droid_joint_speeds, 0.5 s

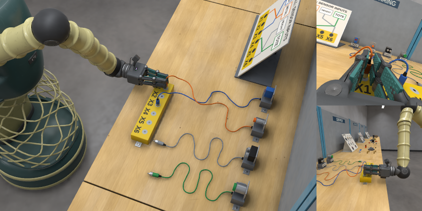R joints 129 -5 36 119 23 89 152, 770 91 80, 100 3 3, 3 -100 0, 13. Torso joints 495. Camera 1155 -894 1373, -22 54 -81, 92 39 0

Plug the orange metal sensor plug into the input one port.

[-0.04, -0.01, -0.01, -0.01, -0.02, 0.03, 0.01, 1.00, -0.001]
